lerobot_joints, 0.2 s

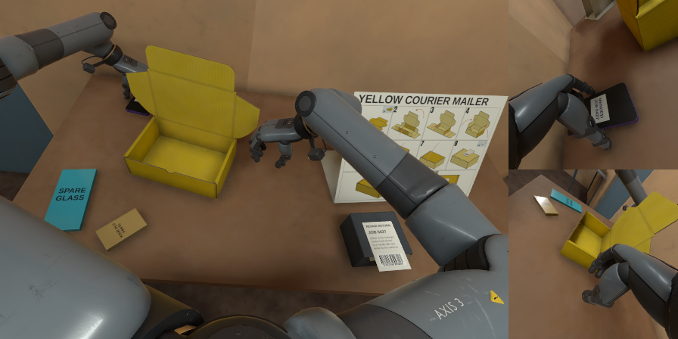R joints 61 62 -65 105 107 -56 -46, 537 -94 120, 0 0 -100, -3 100 0, 37, tips 17 20 123, 26 73 125, 6 74 125, -15 73 121. L joints 49 49 -40 41 106 -66 -76, 658 400 14, 3 -2 -100, -51 86 -3, 64, tips 17 8 123, 28 -100 125, 6 -44 75, -13 -40 67. Torso joints 644. Base. Camera 104 -195 654, 58 18 -80, 43 -90 11
{"right_j1.pos": 61.4, "right_j2.pos": 61.5, "right_j3.pos": -65.4, "right_j4.pos": 104.6, "right_j5.pos": 106.9, "right_j6.pos": -56.0, "right_j7.pos": -45.9, "right_grip.pos": 38, "right_thumb_x.pos": 16.7, "right_thumb_y.pos": 19.8, "right_thumb_z.pos": 123.5, "right_index_x.pos": 25.9, "right_index_y.pos": 73.0, "right_index_z.pos": 124.6, "right_middle_x.pos": 5.6, "right_middle_y.pos": 73.6, "right_middle_z.pos": 124.5, "right_ring_x.pos": -14.9, "right_ring_y.pos": 73.3, "right_ring_z.pos": 120.8, "left_j1.pos": 49.2, "left_j2.pos": 49.2, "left_j3.pos": -40.5, "left_j4.pos": 41.0, "left_j5.pos": 105.6, "left_j6.pos": -66.0, "left_j7.pos": -76.3, "left_grip.pos": 67, "left_thumb_x.pos": 16.7, "left_thumb_y.pos": 8.5, "left_thumb_z.pos": 123.2, "left_index_x.pos": 28.5, "left_index_y.pos": -100.4, "left_index_z.pos": 125.3, "left_middle_x.pos": 5.6, "left_middle_y.pos": -43.7, "left_middle_z.pos": 75.2, "left_ring_x.pos": -13.1, "left_ring_y.pos": -40.1, "left_ring_z.pos": 66.8, "t1.pos": 644.0, "forward.pos": 0.0, "left.pos": 0.0, "turn_left.pos": 0.0}

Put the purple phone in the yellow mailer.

{"right_j1.pos": 61.5, "right_j2.pos": 61.4, "right_j3.pos": -65.4, "right_j4.pos": 104.4, "right_j5.pos": 106.9, "right_j6.pos": -56.1, "right_j7.pos": -45.9, "right_grip.pos": 38, "right_thumb_x.pos": 17.1, "right_thumb_y.pos": 19.8, "right_thumb_z.pos": 123.5, "right_index_x.pos": 25.7, "right_index_y.pos": 72.8, "right_index_z.pos": 124.8, "right_middle_x.pos": 5.6, "right_middle_y.pos": 73.6, "right_middle_z.pos": 124.5, "right_ring_x.pos": -14.9, "right_ring_y.pos": 72.7, "right_ring_z.pos": 120.8, "left_j1.pos": 49.5, "left_j2.pos": 48.5, "left_j3.pos": -40.4, "left_j4.pos": 39.6, "left_j5.pos": 105.5, "left_j6.pos": -66.2, "left_j7.pos": -77.0, "left_grip.pos": 67, "left_thumb_x.pos": 16.5, "left_thumb_y.pos": 8.2, "left_thumb_z.pos": 123.7, "left_index_x.pos": 28.0, "left_index_y.pos": -100.4, "left_index_z.pos": 125.3, "left_middle_x.pos": 5.6, "left_middle_y.pos": -43.7, "left_middle_z.pos": 75.1, "left_ring_x.pos": -13.0, "left_ring_y.pos": -40.2, "left_ring_z.pos": 67.0, "t1.pos": 643.9, "forward.pos": 0.0, "left.pos": 0.0, "turn_left.pos": 0.0}
